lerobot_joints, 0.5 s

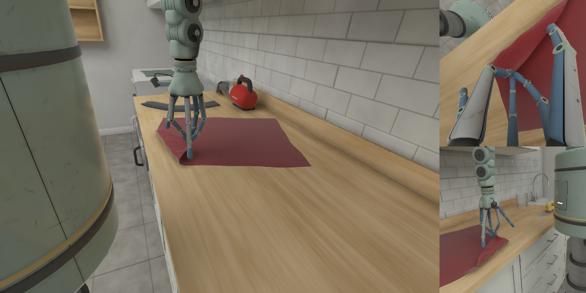R joints 10 22 -6 26 23 4 18, 444 -42 959, 0 0 -100, 77 -64 0, 0, tips 0 -4 193, 106 -34 188, 4 6 194, -4 5 193, -119 -39 182. Torso joints 412. Camera -98 -367 1261, 82 33 -47, 39 -92 3
{"j1.pos": 10.2, "j2.pos": 21.9, "j3.pos": -5.9, "j4.pos": 25.7, "j5.pos": 22.6, "j6.pos": 4.1, "j7.pos": 18.3, "grip.pos": 0, "thumb_x.pos": 0.0, "thumb_y.pos": -3.6, "thumb_z.pos": 192.7, "index_x.pos": 106.0, "index_y.pos": -34.4, "index_z.pos": 187.9, "middle_x.pos": 4.1, "middle_y.pos": 5.7, "middle_z.pos": 193.7, "ring_x.pos": -3.6, "ring_y.pos": 4.9, "ring_z.pos": 192.8, "little_x.pos": -118.8, "little_y.pos": -38.6, "little_z.pos": 181.8, "t1.pos": 412.4}

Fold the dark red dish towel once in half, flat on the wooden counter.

{"j1.pos": 27.4, "j2.pos": 24.7, "j3.pos": -13.8, "j4.pos": 17.8, "j5.pos": 11.6, "j6.pos": 10.5, "j7.pos": 31.2, "grip.pos": 10, "thumb_x.pos": 0.0, "thumb_y.pos": 17.6, "thumb_z.pos": 182.6, "index_x.pos": 102.5, "index_y.pos": -33.6, "index_z.pos": 188.8, "middle_x.pos": -8.8, "middle_y.pos": -11.2, "middle_z.pos": 183.8, "ring_x.pos": 7.7, "ring_y.pos": -11.1, "ring_z.pos": 183.5, "little_x.pos": -119.5, "little_y.pos": -39.2, "little_z.pos": 181.7, "t1.pos": 412.4}
